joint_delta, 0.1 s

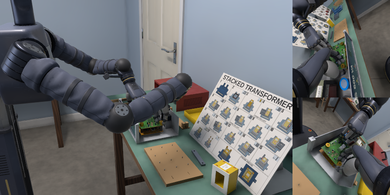R joints 56 25 -51 72 90 -91 -77, 541 -108 890, 0 0 -100, -39 92 0, 20, tips 15 29 124, 24 64 125, 6 64 125, -10 40 66, -21 39 60. L joints 49 32 -63 113 57 -67 2, 448 7 891, 0 0 -100, -39 92 0, 20, tips 15 -30 124, 24 -65 125, 6 -64 125, -10 -41 66, -22 -39 59. Torso joints 707. Base. Camera 244 -1077 1397, 22 90 -37, 97 -24 -2

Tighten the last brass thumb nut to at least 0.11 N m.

R500500500499500500499497t500503500i500498500m500497500r500500499l500500499 L500501500500500500500498t500498500i500502500m500503501r500500500l500500500 B500500500
